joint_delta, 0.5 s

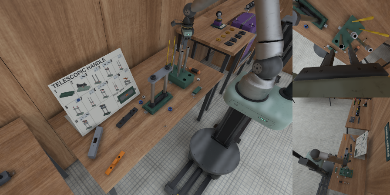R joints 121 30 30 107 -20 49 -35, -21 -489 1013, 0 0 -100, -71 -70 0, 41. Torso joints 584. Base. Camera 897 41 1633, -49 -46 -74, -69 72 0

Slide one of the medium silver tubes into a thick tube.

R482532477512480457516500
